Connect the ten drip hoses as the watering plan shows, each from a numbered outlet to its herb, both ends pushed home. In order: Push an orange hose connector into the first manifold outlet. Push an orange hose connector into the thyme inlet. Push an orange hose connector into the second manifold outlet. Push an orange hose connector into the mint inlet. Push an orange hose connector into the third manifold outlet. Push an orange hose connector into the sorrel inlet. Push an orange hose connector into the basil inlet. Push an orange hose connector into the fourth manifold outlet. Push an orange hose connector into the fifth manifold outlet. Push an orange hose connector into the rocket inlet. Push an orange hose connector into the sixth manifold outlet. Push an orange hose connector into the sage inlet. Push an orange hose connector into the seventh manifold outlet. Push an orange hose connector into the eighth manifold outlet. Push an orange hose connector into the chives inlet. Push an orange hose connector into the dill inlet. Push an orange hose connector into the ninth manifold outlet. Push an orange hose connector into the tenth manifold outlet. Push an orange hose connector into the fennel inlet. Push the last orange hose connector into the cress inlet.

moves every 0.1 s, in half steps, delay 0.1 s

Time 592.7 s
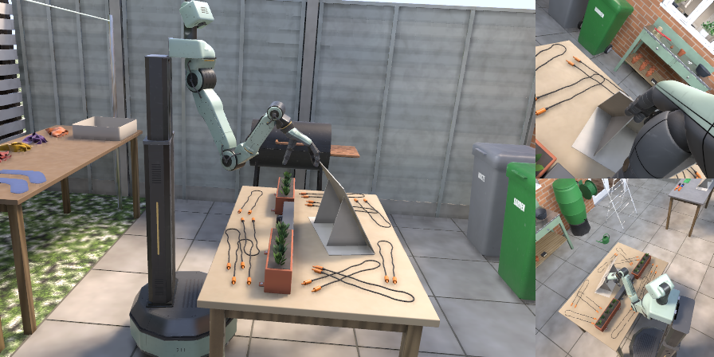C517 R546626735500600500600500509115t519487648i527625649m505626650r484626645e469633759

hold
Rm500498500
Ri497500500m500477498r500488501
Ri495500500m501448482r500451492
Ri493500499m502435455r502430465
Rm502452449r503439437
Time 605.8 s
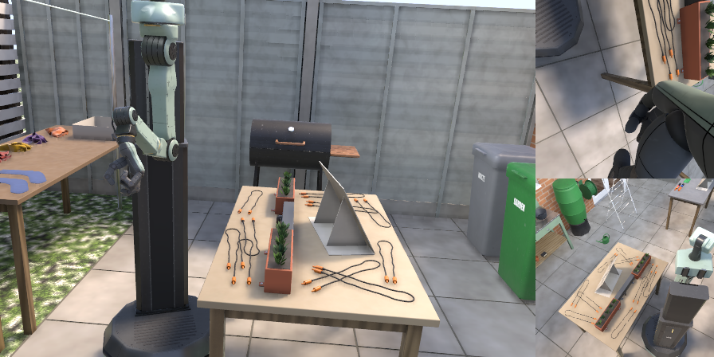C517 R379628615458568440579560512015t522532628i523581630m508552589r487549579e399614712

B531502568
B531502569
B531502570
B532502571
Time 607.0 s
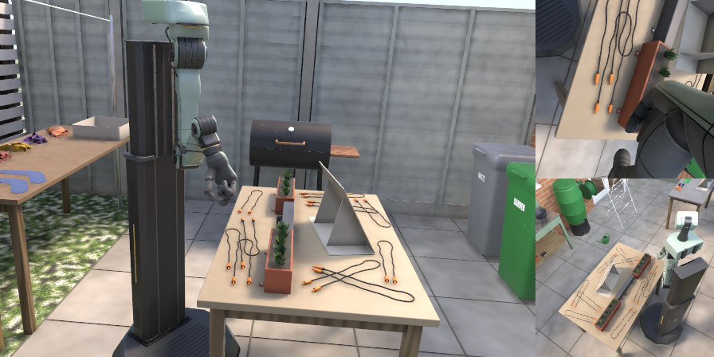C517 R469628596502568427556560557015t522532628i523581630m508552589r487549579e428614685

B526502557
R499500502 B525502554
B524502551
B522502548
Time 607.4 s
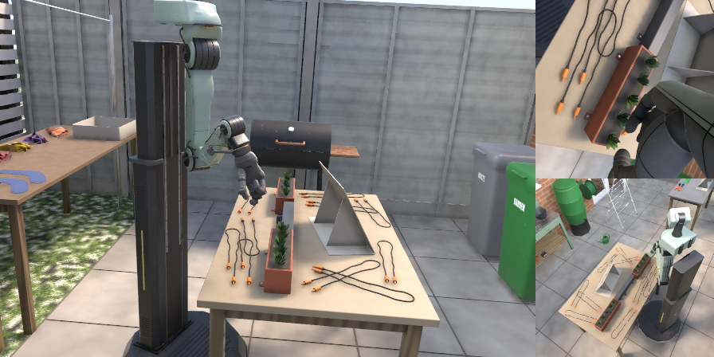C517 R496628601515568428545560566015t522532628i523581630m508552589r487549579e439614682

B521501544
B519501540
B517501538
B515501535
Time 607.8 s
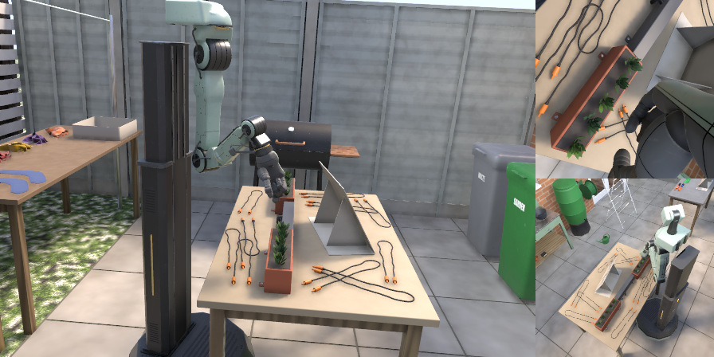C517 R516628609525568431535560572015t522532628i523581630m508552589r487549579e448614681

B514501530
R499500499 B512501525
B509501520
B507501516
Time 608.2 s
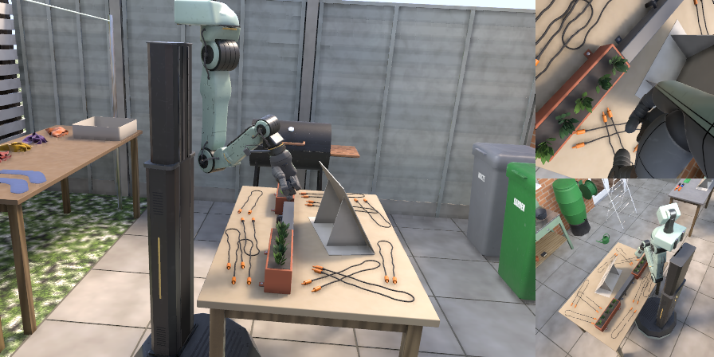C517 R528628615531568434528560575015t522532628i523581630m508552589r487549579e454614680

R497498500 B505501512
B503501508
hold
hold
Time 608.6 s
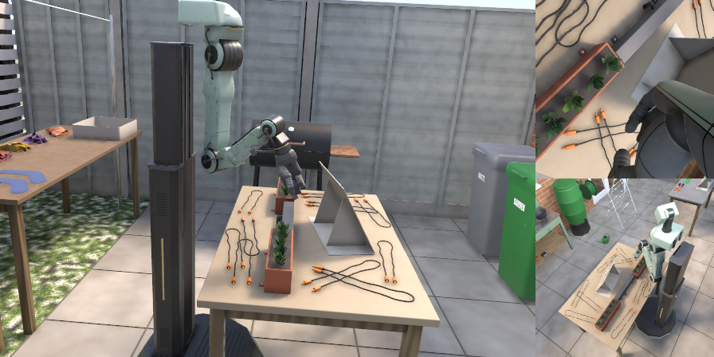C517 R533628618534568435525560576015t522532628i523581630m508552589r487549579e456614680

B500500500
E510500
E536501
E568502
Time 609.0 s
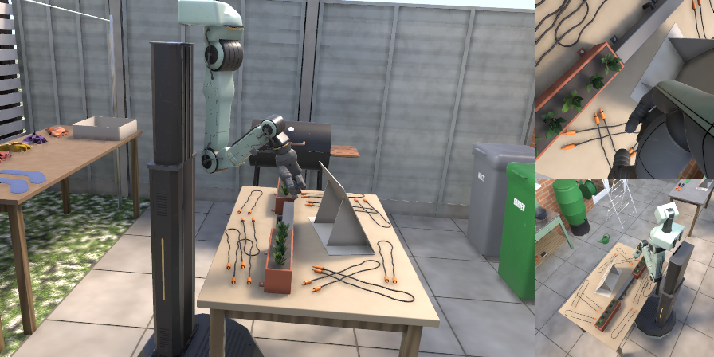C517 R533628618534568435525560576015t522532628i523581630m508552589r487549579e456614680

E594503
E603503
E592503
E562502
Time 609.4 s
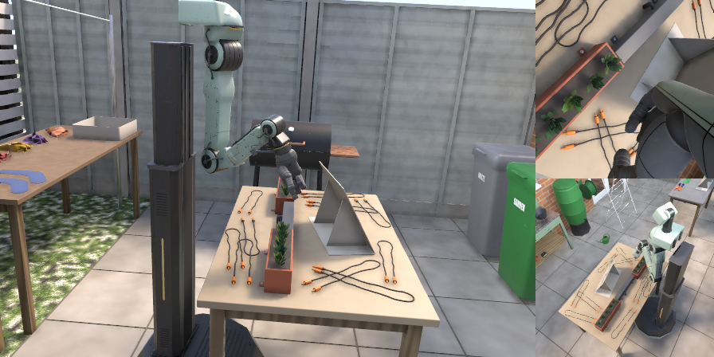C517 R533628618534568435525560576015t522532628i523581630m508552589r487549579e456614680

hold
hold
hold
hold
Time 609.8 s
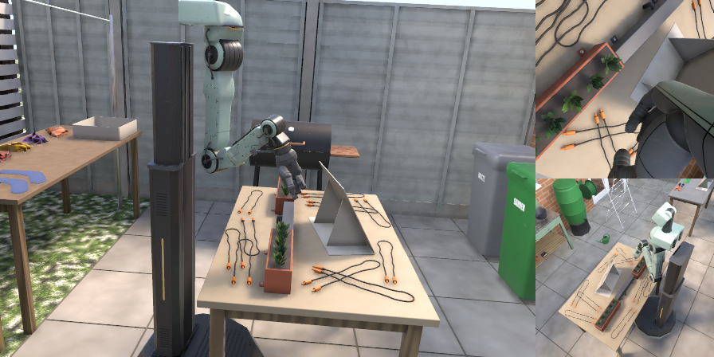C517 R533628618534568435525560576015t522532628i523581630m508552589r487549579e456614680

hold
hold
R513498518504496497500t500501500i500499500
R529496540509490494500
R544496560515484493500t501507498i501494498m500500498r500500498
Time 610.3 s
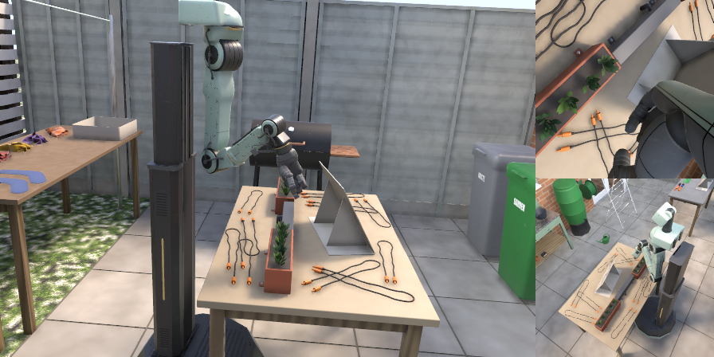C517 R535628621536569437524558578015t522532628i523580630m508552589r487549579e456614680

R558496572519480493500t500502500i500498500m500500501r500500501
R570494582523478490500t500505499i500495499m500500499r500500499
R577488589527476490500t499497501i499501501m500500501r500500501
R580480590527476492500t500498501i500501501
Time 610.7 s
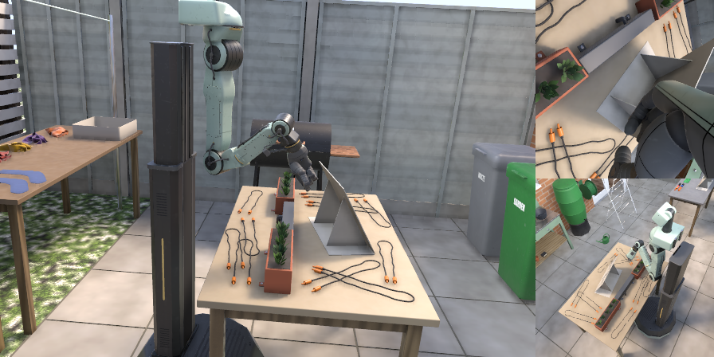C517 R549627638549574454515545588008t522537628i524576630m508552589r487549579e459614677

R584476590529474493500
R585472585529474493500
R585466583530476495500
R587462583530476497500
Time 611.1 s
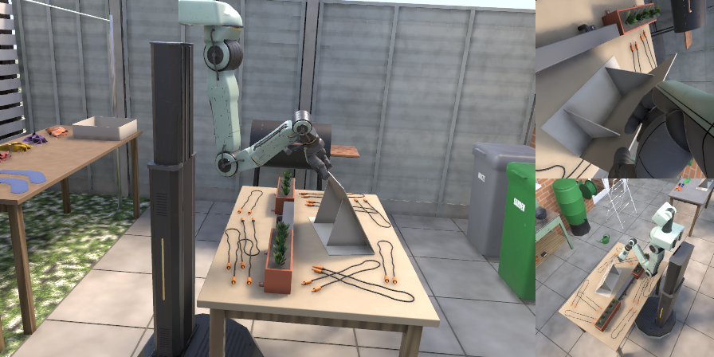C517 R568621658558578479500526597012t522534629i523578631m508552589r487549579e472614671

R586460581530476497500
R586458577530474499500
R585458575531474501500
R576468567527476504500
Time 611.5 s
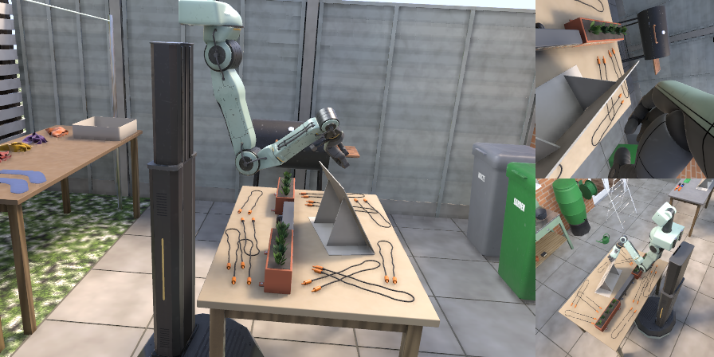C517 R587612677560580507482505598012t522534629i523578631m508552589r487549579e491610666

R561478553523478504500
R540490534521482503500
R523502518516486501500
R509504507
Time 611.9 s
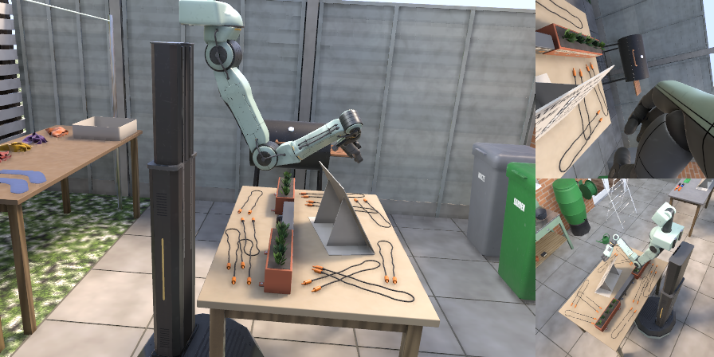C517 R599609689554579528468488594012t522534629i523578631m508552589r487549579e507603663

hold
R500500500
hold
R502502498
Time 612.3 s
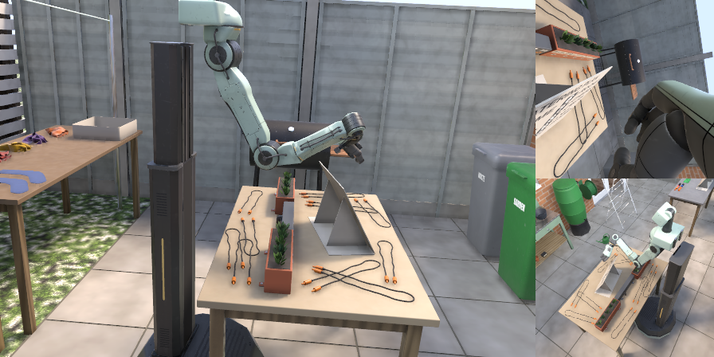C517 R599609689554578531466486593012t522534629i524578631m508552589r487549579e508602663

R513506482498500502500
R526512463494498503500
R538526445491498506500
R544540432489498506500
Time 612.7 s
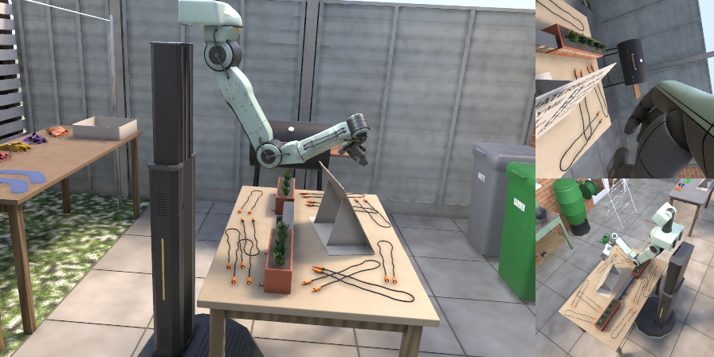C517 R603611684552580529465488593012t522534629i523578631m508552589r487549579e511601661

R543552418485498508500
R540558410481498509500
R535560403479500509500
R527562402480500511500
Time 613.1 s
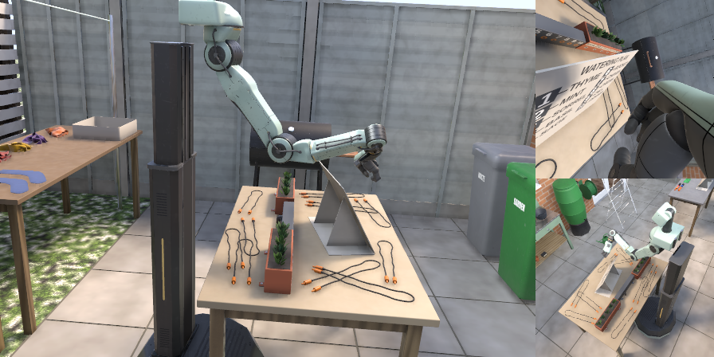C517 R612624665546586521464496593012t522534629i524578631m508552589r487549579e521593654

R514564400478500512500
R504564400474500512500
R490562400474502514500
R476558401474502514500
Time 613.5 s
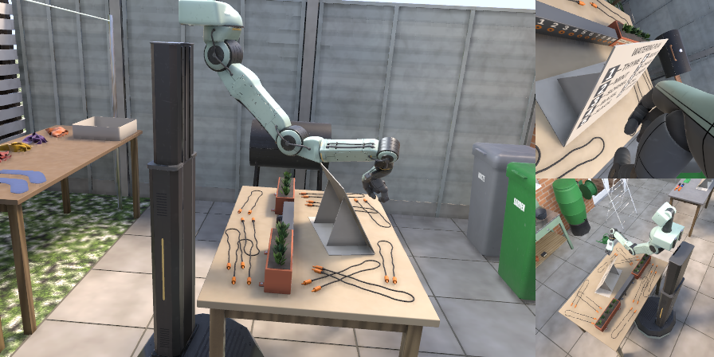C517 R614638642537592507463508593012t522534629i524578631m508552589r487549579e529583646

R460554403472502515500
R448550407472504515500
R433548414472506515500
R422542420474506514500
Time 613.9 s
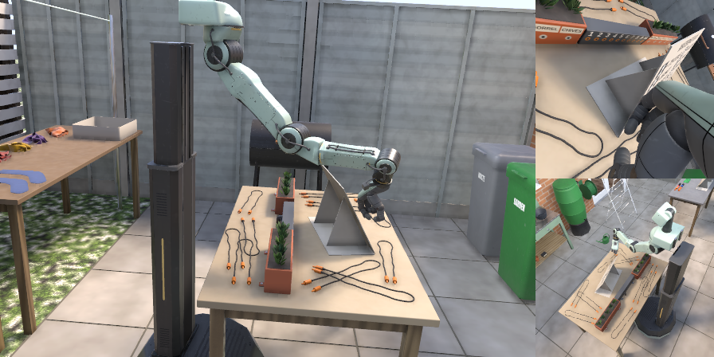C517 R604650620527596489463521591012t522534629i524578631m508552589r487549579e530580640

R415536427476504514500
R410532434476506514500
R416530447478506514500
R433526460482504511500
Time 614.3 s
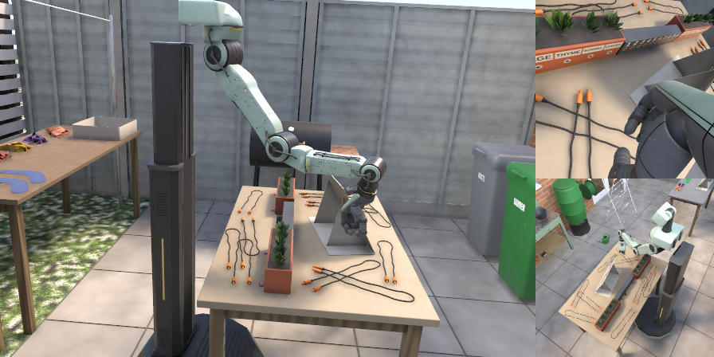C517 R585658604516595472464532588012t522534629i524578631m508552589r487549579e520588640

R453524475485504510500
R471524486489504508500
R487516494
hold
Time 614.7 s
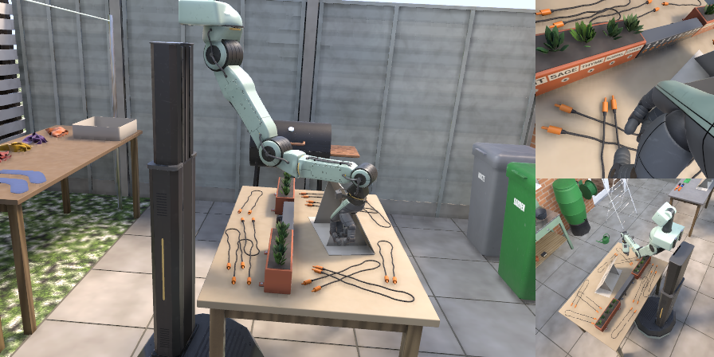C517 R575663598510593463464538585012t522534629i524578631m508552589r487549579e514593641

hold
hold
R496502503501512504500t500497500i500503500
R492506503503524506500t500493500i499507500
R484520503505536507500t500490500i499510500
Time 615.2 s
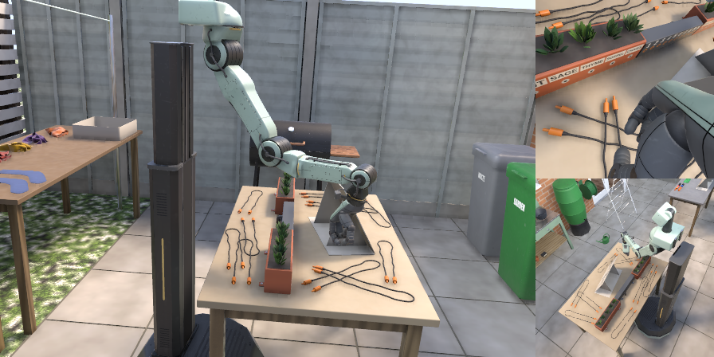C517 R575664598507593463467537587012t522534629i523578631m508552589r487549579e514593641

R474536504510546509500t499489503i498511503
R468544505512552510500t497489509i497510508
R466544505512556510500t495490514i497509512
R464542506513558508500t498492514i498509514
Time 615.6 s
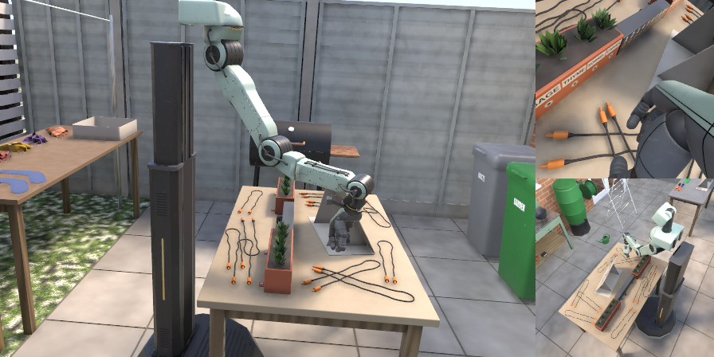C517 R569671600489595469495530595032t522521632i521591634m508552589r487549579e514592637

R465540508515556506500
R469536507513548504500
R477530506511540502500
R485522505508530501500
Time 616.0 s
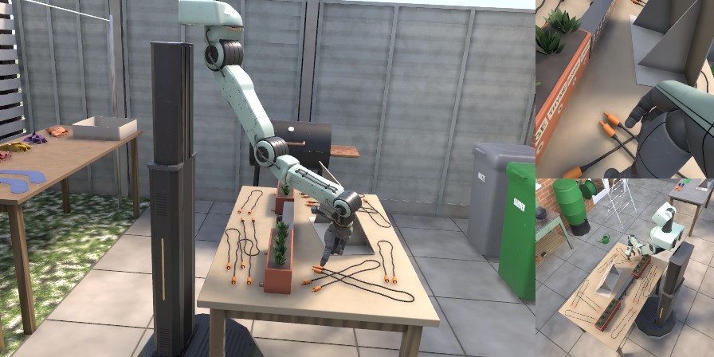C517 R561680602474596487534521592044t520513646i519601648m508552589r487549579e509592633

R492516503506520501500t500498501
R496510501
hold
hold
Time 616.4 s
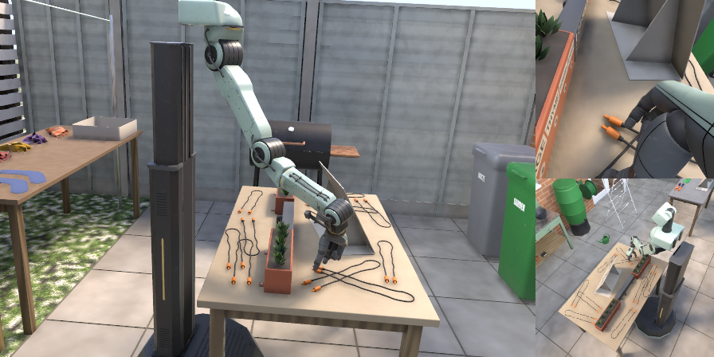C517 R559684603471596496548518586046t519512647i519601648m508552589r487549579e507593631

hold
R481512509
R466524518
R474526514
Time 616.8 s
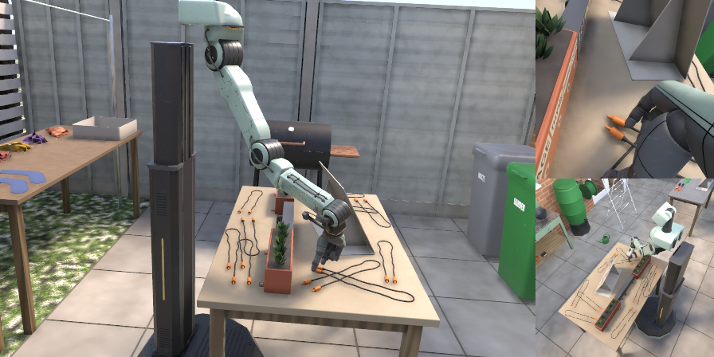C517 R556686604472596496548517586046t519511647i519601648m508552589r487549579e506594632

R490522504t499500500
R498518498
R502514500
R505510503
